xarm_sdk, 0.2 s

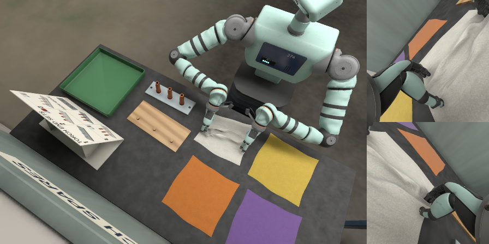R 409 -167 12, 1 0 -100, 100 -3 1, 20, tips 14 28 102, 17 58 105, 3 63 104. L 400 39 12, 2 0 -100, -100 2 -2, 63, tips 12 2 104, 18 -69 105, 3 -77 105. Base. Camera 874 -79 1028, -38 -19 -91, -47 88 2
right.set_servo_cartesian([408.6, -167.2, 12.0, 179.4, 0.1, 88.6])
right.set_gripper_position(211)
right.move_thumb(13.7, 28.2, 102.3)
right.move_index(17.3, 58.1, 104.7)
right.move_middle(3.4, 63.4, 104.0)
left.set_servo_cartesian([399.7, 39.3, 11.9, -179.0, -0.1, -91.2])
left.set_gripper_position(664)
left.move_thumb(12.0, 2.1, 104.0)
left.move_index(17.5, -69.4, 105.2)
left.move_middle(3.1, -77.5, 104.8)
base.move(0.0, 0.0, 0.0)

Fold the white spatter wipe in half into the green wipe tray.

right.set_servo_cartesian([409.9, -167.4, 9.6, 179.2, 0.1, 88.6])
right.set_gripper_position(15)
right.move_thumb(14.2, 34.7, 100.8)
right.move_index(17.3, 50.2, 102.7)
right.move_middle(3.4, 52.7, 102.8)
left.set_servo_cartesian([400.8, 39.3, 8.0, -179.0, -0.1, -91.2])
left.set_gripper_position(290)
left.move_thumb(14.0, -29.1, 102.0)
left.move_index(17.5, -56.8, 104.2)
left.move_middle(3.6, -68.5, 104.9)
base.move(0.1, 0.0, 0.0)
